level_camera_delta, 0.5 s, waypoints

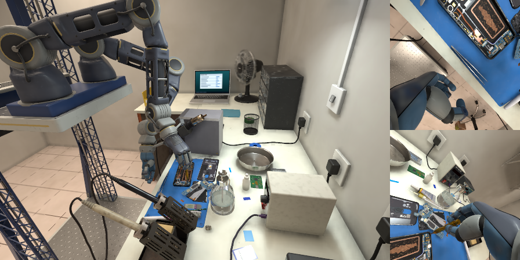R -60 416 549, 9 99 -8, 59 -12 -80, 2, tips 14 34 103, 20 49 105, 4 47 104, -9 32 49. L -216 493 562, -5 31 -95, 4 -95 -31, 13, tips 14 -21 91, 14 -58 91, 6 -36 62, -9 -34 55. Camera 516, -3 45 89, 100 6 0

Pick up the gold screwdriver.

R499501498500446501498t499509497i499494498m500495498r500500500 Lt500500500i500500500m500500500r500500500
